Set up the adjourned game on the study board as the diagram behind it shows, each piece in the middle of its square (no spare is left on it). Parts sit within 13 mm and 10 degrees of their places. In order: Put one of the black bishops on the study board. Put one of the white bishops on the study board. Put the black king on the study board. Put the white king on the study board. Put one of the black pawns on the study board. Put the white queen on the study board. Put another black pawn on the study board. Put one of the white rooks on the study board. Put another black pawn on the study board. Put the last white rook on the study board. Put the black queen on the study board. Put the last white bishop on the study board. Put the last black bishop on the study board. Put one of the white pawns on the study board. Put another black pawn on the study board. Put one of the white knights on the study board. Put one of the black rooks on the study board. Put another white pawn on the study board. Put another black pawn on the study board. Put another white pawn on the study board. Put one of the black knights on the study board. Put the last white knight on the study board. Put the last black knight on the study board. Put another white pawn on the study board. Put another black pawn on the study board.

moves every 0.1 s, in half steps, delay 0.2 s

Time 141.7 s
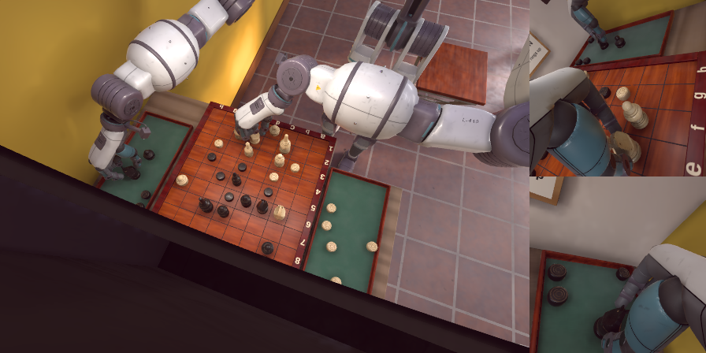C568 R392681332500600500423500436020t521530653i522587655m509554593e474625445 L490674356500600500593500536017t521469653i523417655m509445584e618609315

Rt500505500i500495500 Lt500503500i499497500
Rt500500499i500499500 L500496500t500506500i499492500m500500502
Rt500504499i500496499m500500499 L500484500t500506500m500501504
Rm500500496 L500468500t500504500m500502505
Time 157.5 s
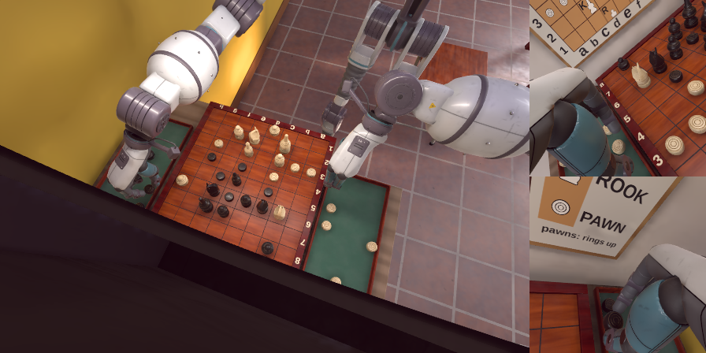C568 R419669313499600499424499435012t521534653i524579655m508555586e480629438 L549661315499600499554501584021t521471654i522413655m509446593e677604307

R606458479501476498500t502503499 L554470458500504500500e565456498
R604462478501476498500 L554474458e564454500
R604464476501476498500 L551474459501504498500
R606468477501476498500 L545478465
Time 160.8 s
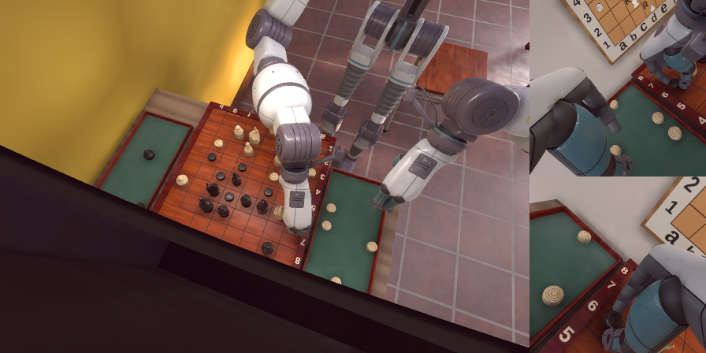C568 R520681292500600500492500400013t523534653i524579655m508555586e502645429 L570649299500600499557501582021t521471654i522413655m509446593e700590308

hold
hold
R500500500500498500500t501502500i500498500
Rt501500500i500499500
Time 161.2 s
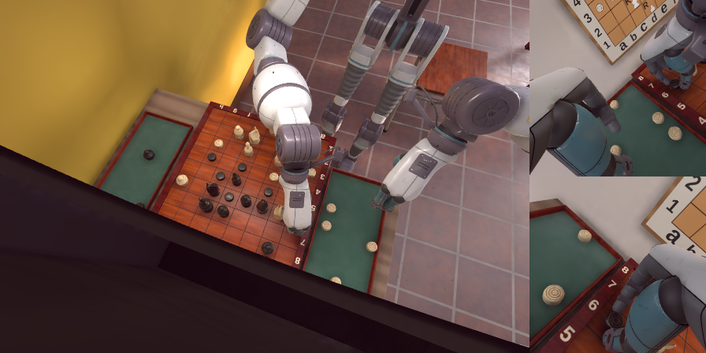C568 R520681292500600500492500400012t521534653i524579655m508555586e502645429 L570649299500600499557501582021t521471654i522413655m509446593e700590308

R500500500500498500500t500499500i500501500
hold
Rt500499500i500502500
Rt500499500
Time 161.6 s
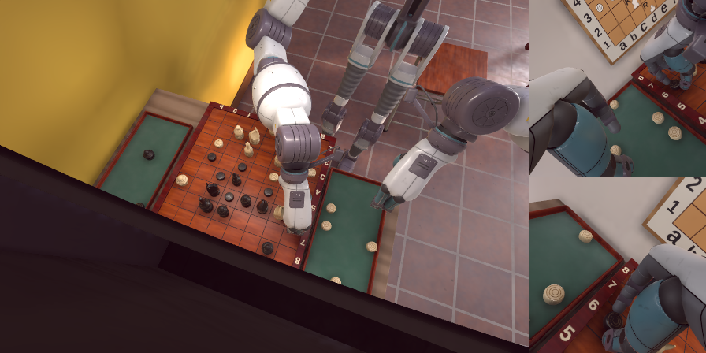C568 R520681292500600500493500400015t522532654i524580655m508555586e502645429 L570649299500600499557501582021t521471654i522413655m509446593e700590308

R500490500t500495500i499505500
R499476502t500496500i499506500m500500503
R497456501t500498500m500499504
R494446504m500500506
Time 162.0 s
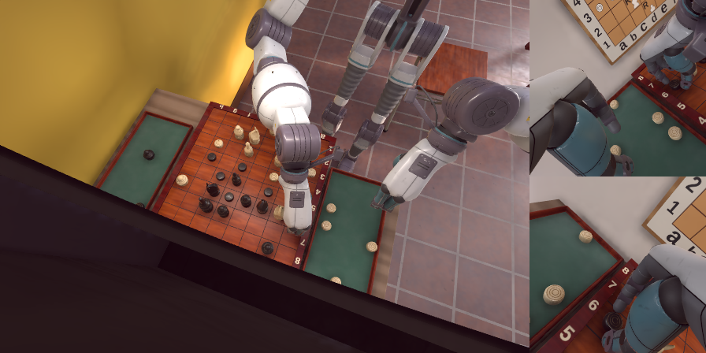C568 R520678292500600500494500400021t522529654i523585655m508554587e501645429 L570649299500600499557501582021t521471654i522413655m509446593e700590308

R481434510m500500504
R467430520
R447432534m500500502
R430440545 L499500502
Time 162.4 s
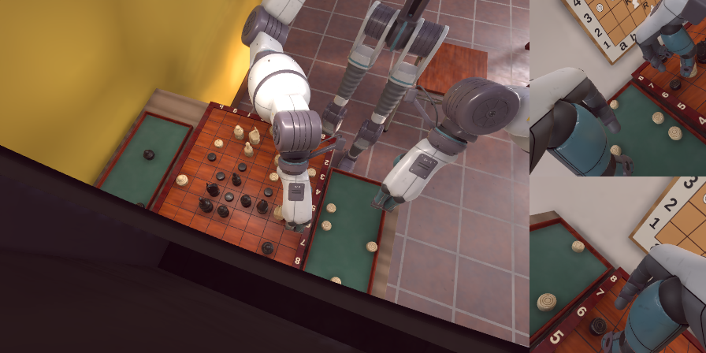C568 R516666294500600500493500400021t522529654i523587655m508554592e497641429 L570649299500600499557501582021t521471654i522413655m509446593e700590308

R414446554
R407454557
R403466560
R403474560
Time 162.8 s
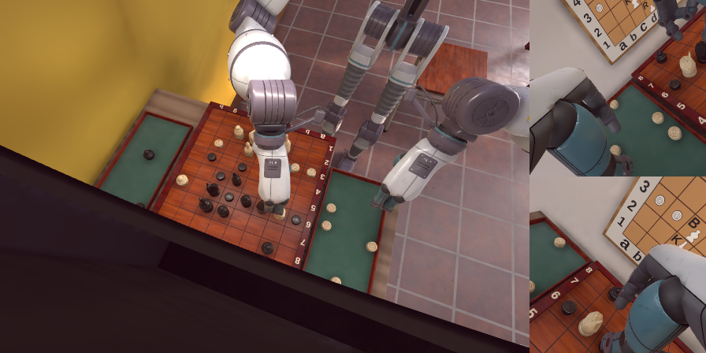C568 R500655304500600500493500400021t522529654i523587655m509554593e487637437 L570649299500600499557501582021t521471654i522413655m509446593e700590309

R403480560
R403482560
R403488560
R403490560502502501500
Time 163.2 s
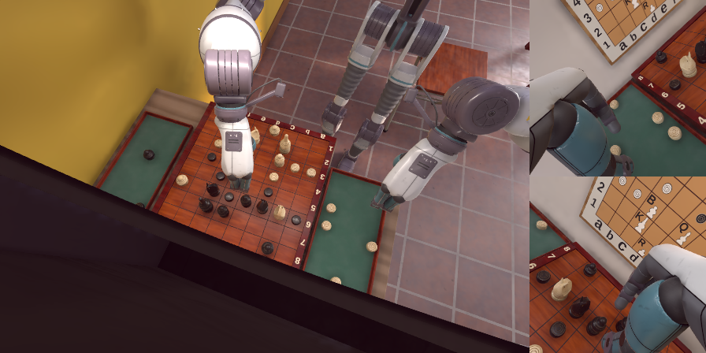C568 R481651317500600500494500400021t522529654i523587655m509554593e478632450 L570649299500600499557501582021t521471654i522413655m509446593e700590308

R403494560
R403496560
R403500560
R403500560
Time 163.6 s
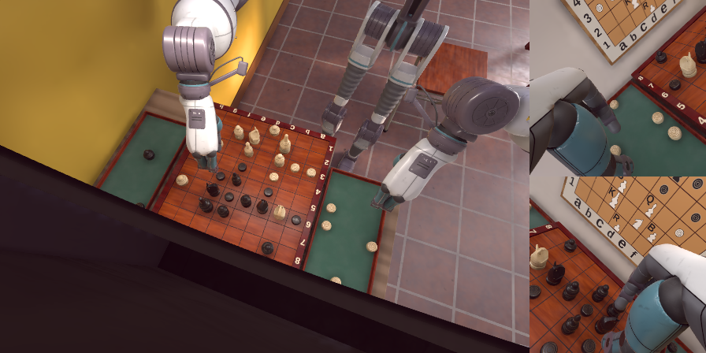C568 R462649329500600501493501400021t522529654i523587655m509554593e471626463 L570649299500600499557501582021t521471654i522413655m509446593e700590309

R403502560
R403502560
R406502559
R409502556
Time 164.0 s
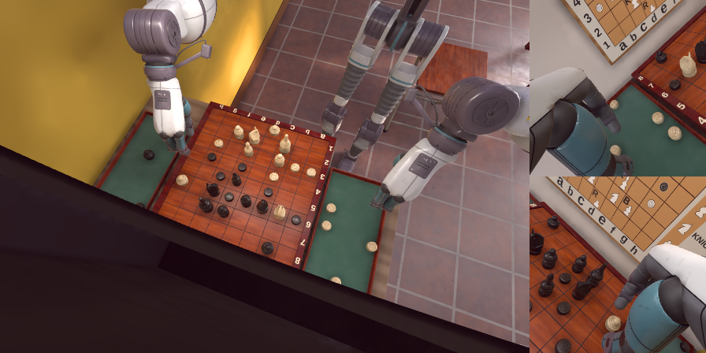C568 R440649343500600500493500400021t522529654i523587655m509554593e467621474 L570649299500600499557501582021t521471654i522413655m509446593e700590309

R420504550500502500500
R436504541
R456502527
R473502516
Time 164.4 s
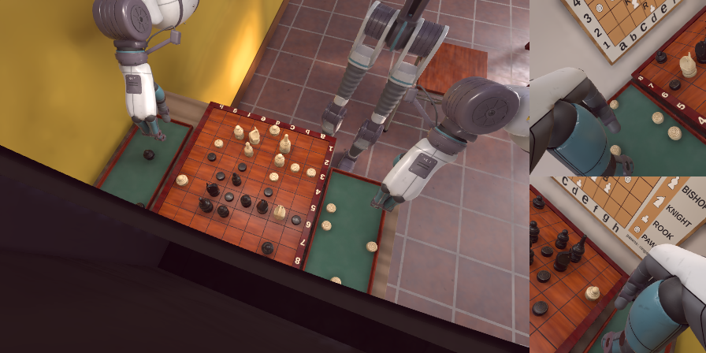C568 R426650352501600500492500400021t522529654i523587655m509554593e465616480 L570649300500600499557501582021t521471654i522413655m509446593e700590308

hold
hold
hold
R500500500
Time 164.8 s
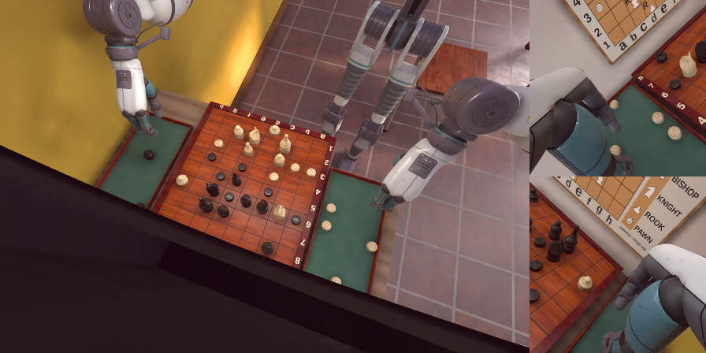C568 R423650354500600500492500400021t522529654i523587655m509554593e464616481 L570649299500600499557501582021t521471654i522413655m509446593e700590308

hold
hold
hold
hold
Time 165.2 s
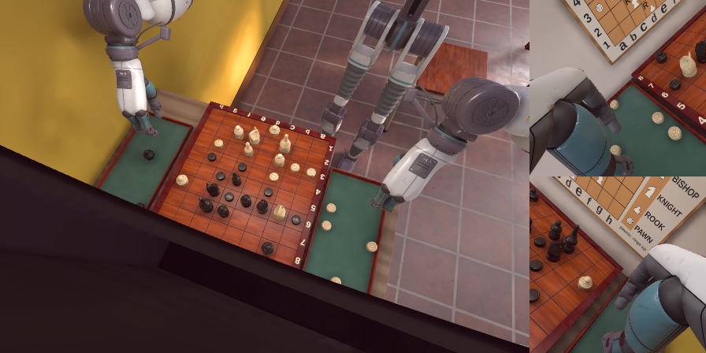C568 R423650354500600500492500400021t522529654i523587655m509554593e464616481 L570649299500600499557501582021t521471654i522413655m509446593e700590308

hold
hold
hold
